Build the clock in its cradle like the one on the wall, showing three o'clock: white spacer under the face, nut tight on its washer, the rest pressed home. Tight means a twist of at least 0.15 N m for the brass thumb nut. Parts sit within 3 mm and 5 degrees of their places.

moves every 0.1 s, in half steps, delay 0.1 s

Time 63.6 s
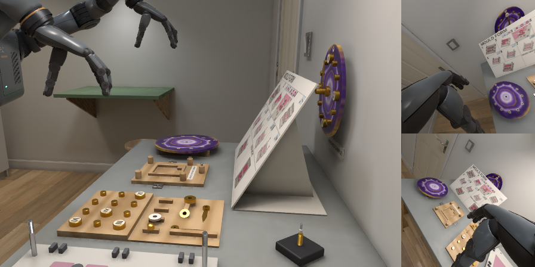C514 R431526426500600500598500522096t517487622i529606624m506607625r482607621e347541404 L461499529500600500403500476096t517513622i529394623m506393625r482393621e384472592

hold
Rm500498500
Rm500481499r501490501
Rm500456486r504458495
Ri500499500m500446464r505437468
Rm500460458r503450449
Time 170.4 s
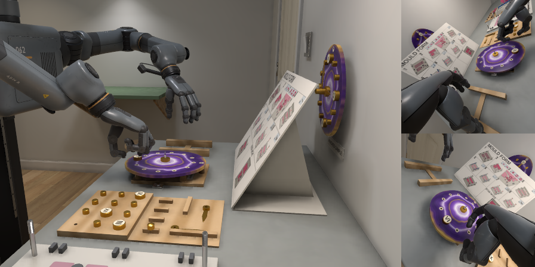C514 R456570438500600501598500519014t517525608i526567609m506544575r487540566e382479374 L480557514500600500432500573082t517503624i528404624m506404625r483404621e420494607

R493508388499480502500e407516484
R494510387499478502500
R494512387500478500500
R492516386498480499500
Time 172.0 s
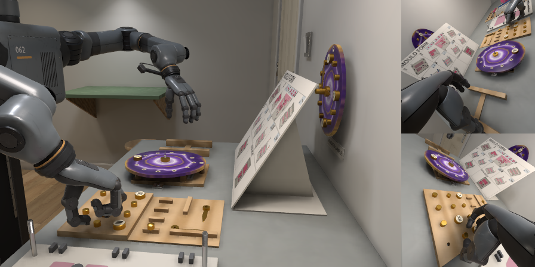C514 R451581382500600500588500548010t517527608i526565609m506544575r487540566e358483370 L480557514500600500432500573082t517503624i528404624m506404625r483404621e420494607

R502506501i500495500
Rt500501500i500495500
Rt500502500i500495500
Rt500503500i500495500
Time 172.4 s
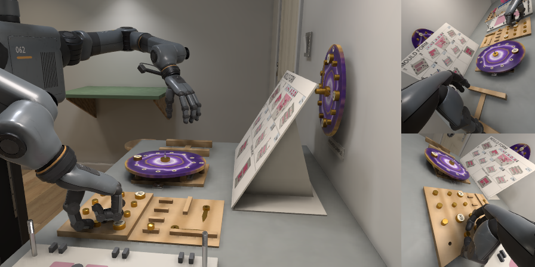C514 R451583382500600500587500548004t517531608i525559609m506544575r487540566e360483370 L480557514500600500432500573082t517503624i528404624m506404625r483404621e420494607

Rt500504500i500495500
Rt500501499i500498499
Rt501504497i500496496m500500497r500501498
Rt502508495i500493494r500500497
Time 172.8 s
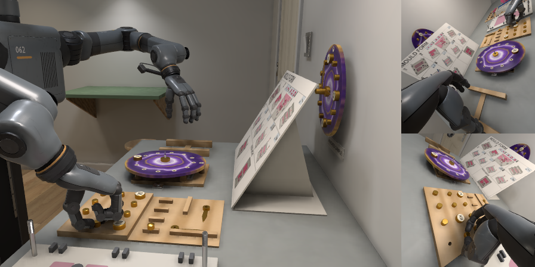C514 R451583382500600500587500548002t517531608i525556609m506544575r487540566e360483370 L480557514500600500432500573082t517503624i528404624m506404625r483404621e420494607

Rm500500497r500500497
R500490500t501509497i499491496m500500497r500500497
R500480500m500500497r500500497
R500468500m500500497r500500497
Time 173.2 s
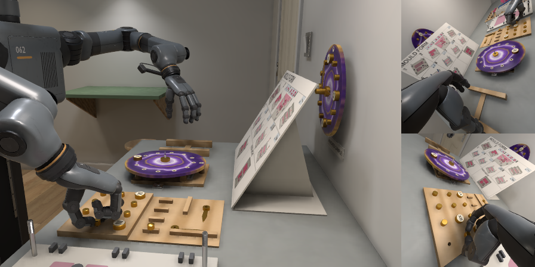C514 R451581382500600500588500548001t517533607i525556609m506544570r487540562e359483370 L480557514500600500432500573082t517503624i528404624m506404625r483404621e420494607

R502462504i499491495m500500497r500500497
R515462525
R532466552499500502500t503509496m500500497r500501498
R549470576
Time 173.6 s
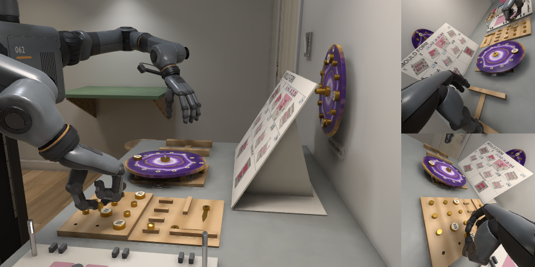C514 R454574386500600500588500548001t516533607i525556609m506544567r487540559e356482370 L480557514500600500432500573082t517503624i528404624m506404625r483404621e420494607

R561476590m500500497r500501498
R562482595
R561486596e577486513
R561488596i499491494m500501499r500501499e584488520
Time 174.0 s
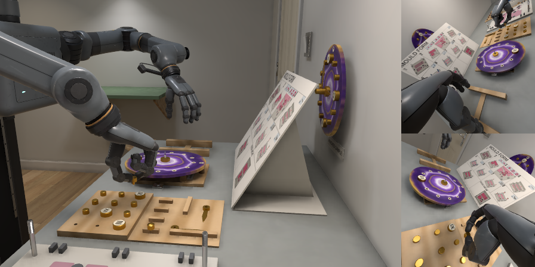C514 R467569405499600500587501549001t516533607i525556609m506544564r487542557e368480371 L480557514500600500432500573082t517503624i528404624m506404625r483404621e420494607

R562492595e584490524
R563496597500502497500
R562500595
R558506591
